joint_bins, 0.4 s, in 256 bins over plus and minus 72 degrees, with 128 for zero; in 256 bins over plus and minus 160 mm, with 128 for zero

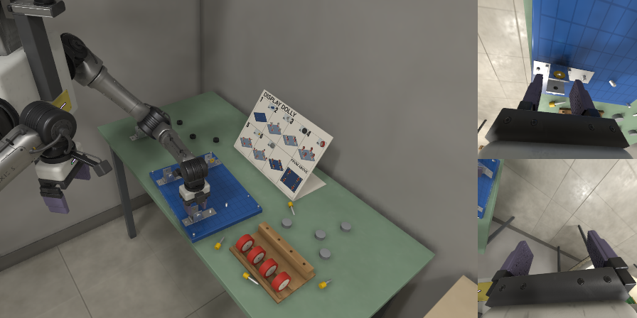R joints 97 76 -70 138 112 -106 65, 311 -324 473, 0 0 -100, 0 -100 0, 94. L joints 40 11 -58 82 39 -95 4, 504 30 84, 0 -1 -100, 76 65 0, 48. Torso joints 481. Base. Camera 710 -853 1052, -5 77 -63, 99 12 6

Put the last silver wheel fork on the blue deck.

128 128 128 128 128 128 128 255 113 144 142 161 126 112 171 141 128 128 128 128
